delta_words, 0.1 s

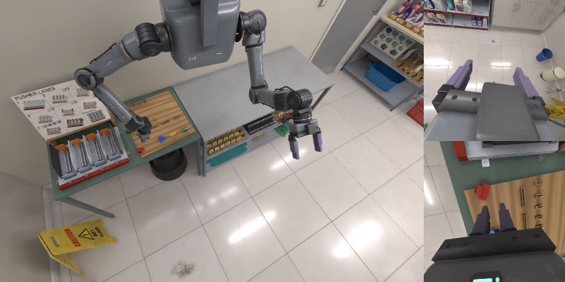R -422 1106 641, -33 94 7, -49 -23 84, 24. L 402 648 331, 26 62 -74, -94 0 -33, 94. Base. Camera 2075, 4 87 50, 100 -4 0

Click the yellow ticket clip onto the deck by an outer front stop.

R right 45 down 1 away 23 tipnear 3 ccw 1 tipleft 3 L right 0
